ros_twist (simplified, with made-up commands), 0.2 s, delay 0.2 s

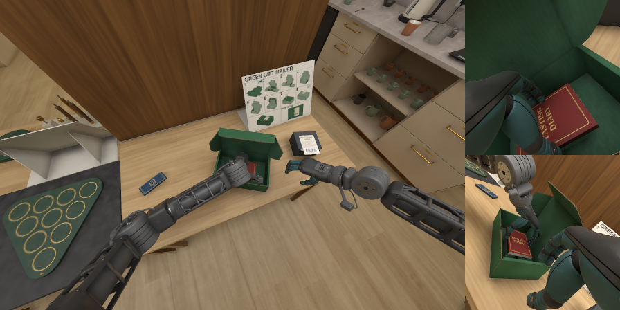R 456 -246 942, 15 20 -97, 62 75 25, 55, tips 15 12 125, 24 82 125, 7 82 126, -10 40 66. L 538 -46 835, 2 0 -100, -99 15 -2, 78, tips 16 -1 125, 23 -92 126, 6 -95 125, -10 -43 56. Base. Head 0 60. Camera 227 0 1504, 50 0 -87, 0 -100 0

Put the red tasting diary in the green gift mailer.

right_twist: {linear: {x: 0.000, y: 0.000, z: 0.000}, angular: {x: 0.00, y: 0.00, z: 0.00}}
right_gripper: {position: 0.054}
right_thumb: {thumb_x: 0.000, thumb_y: 0.000, thumb_z: 0.000}
right_index: {index_x: 0.000, index_y: 0.000, index_z: 0.000}
right_middle: {middle_x: 0.000, middle_y: 0.000, middle_z: 0.000}
right_ring: {ring_x: 0.000, ring_y: 0.000, ring_z: 0.000}
left_twist: {linear: {x: -0.001, y: -0.002, z: -0.009}, angular: {x: 0.00, y: 0.00, z: 0.00}}
left_gripper: {position: 0.062}
left_thumb: {thumb_x: 0.000, thumb_y: 0.000, thumb_z: 0.000}
left_index: {index_x: 0.000, index_y: 0.000, index_z: 0.000}
left_middle: {middle_x: 0.000, middle_y: 0.000, middle_z: 0.000}
left_ring: {ring_x: 0.000, ring_y: 0.000, ring_z: 0.000}
cmd_vel: {linear: {x: 0.000, y: 0.000}, angular: {z: 0.00}}
head: {pan: 0.00, tilt: 0.00}
